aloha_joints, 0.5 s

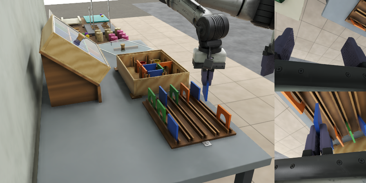R joints 109 43 -111 127 97 -76 27, 406 -163 962, 0 0 -100, 80 -59 0, 5. L joints 104 34 -85 114 106 -97 81, 436 107 1082, 0 0 -100, 0 -100 0, 94. Torso joints 267. Base. Camera 1001 388 1330, -45 -76 -46, -85 52 -2
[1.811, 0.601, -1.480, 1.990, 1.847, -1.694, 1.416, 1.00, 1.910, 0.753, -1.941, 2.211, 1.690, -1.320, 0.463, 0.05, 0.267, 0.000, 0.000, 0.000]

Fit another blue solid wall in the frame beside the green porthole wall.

[1.811, 0.602, -1.481, 1.990, 1.846, -1.694, 1.415, 1.00, 1.987, 1.211, -2.015, 2.362, 1.636, -1.433, 0.695, 0.00, 0.268, 0.000, 0.000, 0.000]
